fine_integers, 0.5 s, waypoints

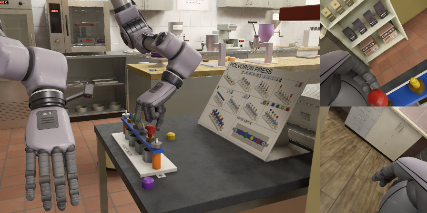R 620 59 124, 0 0 -100, 100 0 0, 96, tips 15 -12 123, 26 105 124, 5 106 125, -16 106 122, -40 102 103. L 352 317 115, 0 0 -100, -8 100 0, 29, tips 16 -24 124, 22 -68 126, 5 -67 125, -12 -43 56, -28 -40 51. Base. Camera 1144 37 397, -90 35 -25, 37 93 0
61998,5881,12369,22218,22206,5,9600,1502,-1205,12307,2592,10543,12444,500,10634,12532,-1610,10619,12174,-3972,10202,10318,35176,31747,11479,1274,-31387,-4,2851,1561,-2424,12429,2237,-6825,12560,500,-6724,12491,-1174,-4250,5573,-2778,-4030,5058,0,0,0

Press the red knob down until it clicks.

61989,5883,12363,22219,22209,0,9600,1499,-1201,12307,2591,10539,12445,500,10631,12533,-1610,10615,12175,-3972,10200,10320,35149,31617,13159,1275,-31388,-4,4369,1457,-1744,12429,2343,-7598,12563,500,-7597,12494,-1161,-3955,6396,-2747,-3805,5782,-3,10,3
